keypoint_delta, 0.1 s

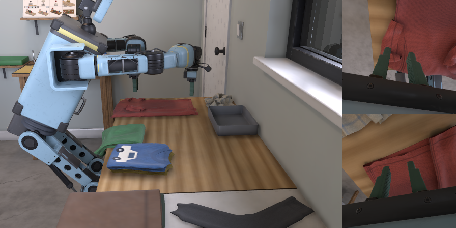R 108 522 1675, -1 100 0, -9 0 -100, 32. L -195 521 1744, -1 100 1, -9 1 -100, 30. Base. Camera 602, 0 36 93, 100 0 0

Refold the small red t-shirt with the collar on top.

R500500499501499500501499500 L500500499500500501500500501 B500491553
